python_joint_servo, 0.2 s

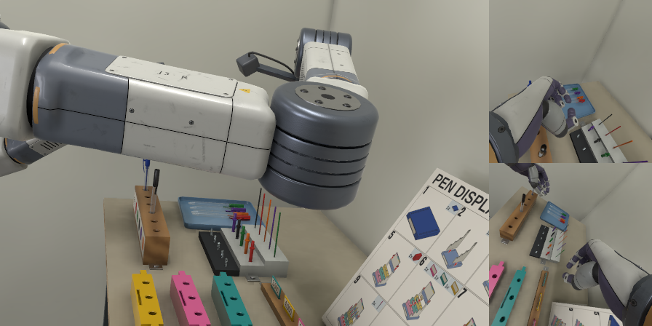R joints 84 36 -75 96 87 -65 0, 577 -55 1003, 0 0 -100, 52 86 0, 3, tips 15 34 124, 16 60 125, 6 44 74, -10 40 66, -21 39 60. L joints 15 35 -20 131 -6 -88 113, 555 264 948, 73 -30 -62, -39 -92 -1, 3, tips 17 -33 106, 18 -60 108, 6 -43 74, -10 -40 66, -22 -39 60. Torso joints 660. Camera 12 -866 1245, 50 84 -23, 87 -48 13
right.servo_j([1.469, 0.629, -1.317, 1.667, 1.510, -1.128, -0.005])
right.gripper.move(0.003)
right.move_thumb(0.015, 0.034, 0.124)
right.move_index(0.016, 0.060, 0.125)
right.move_middle(0.006, 0.044, 0.074)
right.move_ring(-0.010, 0.040, 0.066)
right.move_little(-0.021, 0.039, 0.060)
left.servo_j([0.255, 0.605, -0.352, 2.281, -0.111, -1.544, 1.981])
left.gripper.move(0.003)
left.move_thumb(0.017, -0.033, 0.106)
left.move_index(0.018, -0.060, 0.108)
left.move_middle(0.006, -0.043, 0.074)
left.move_ring(-0.010, -0.040, 0.066)
left.move_little(-0.022, -0.039, 0.060)
torso.move(0.660)

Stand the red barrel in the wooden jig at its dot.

right.servo_j([1.468, 0.630, -1.317, 1.668, 1.510, -1.127, -0.005])
right.move_index(0.015, 0.060, 0.125)
right.move_middle(0.006, 0.043, 0.074)
left.servo_j([0.423, 0.582, -0.404, 2.137, -0.028, -1.676, 1.849])
left.move_thumb(0.017, -0.034, 0.106)
left.move_little(-0.021, -0.040, 0.059)
